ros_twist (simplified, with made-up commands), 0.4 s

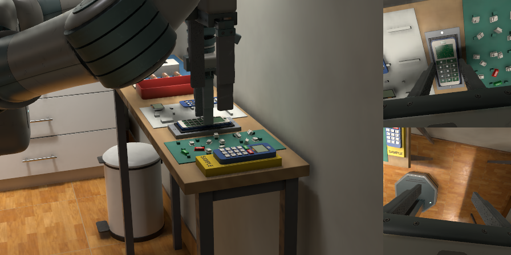R 417 -363 254, 0 0 -100, 0 -100 0, 128. L 565 132 37, 0 0 -100, -2 -100 0, 60. Camera 92 -1325 555, 27 90 -34, 95 -30 -3

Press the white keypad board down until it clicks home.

right_twist: {linear: {x: 0.000, y: 0.000, z: 0.000}, angular: {x: 0.00, y: 0.00, z: 0.00}}
right_gripper: {position: 0.128}
left_twist: {linear: {x: 0.000, y: 0.000, z: 0.000}, angular: {x: 0.00, y: 0.00, z: 0.00}}
left_gripper: {position: 0.020}
